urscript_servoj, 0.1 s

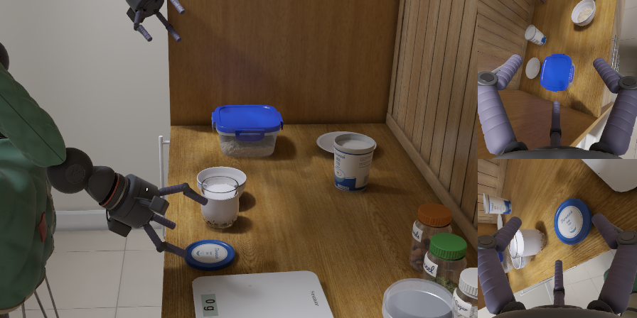R joints 24 -48 95 92 122 20 49, 482 -238 68, 80 17 -57, -10 -91 -41, 102. L joints 38 -10 18 107 49 63 46, 447 314 290, 54 -66 -53, -84 -49 -24, 102. Torso joints 259. Camera 485 -1350 716, 7 91 -42, 100 -7 2
servoj([0.4116, -0.8322, 1.6601, 1.6067, 2.1284, 0.3505, 0.8542]) # right
rq_move(0) # right
servoj([0.6577, -0.1814, 0.3196, 1.8742, 0.8579, 1.1012, 0.8007]) # left
rq_move(0) # left
set_torso([0.259])

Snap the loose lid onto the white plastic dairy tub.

servoj([0.4131, -0.8299, 1.6594, 1.6060, 2.1266, 0.3516, 0.8548]) # right
